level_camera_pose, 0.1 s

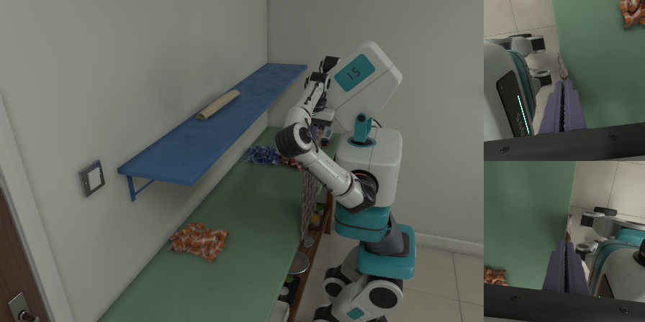R 311 604 1519, -9 100 3, 93 9 -36, 2. L 219 604 1279, -9 100 4, -93 -9 36, 3. Base. Camera 999, -2 44 90, 100 4 0
R578651630491600503593509464002 L555651570491600504407491536003 B500500500

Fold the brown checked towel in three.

R577658630490599504593511464005 L554658569489599504407489536005
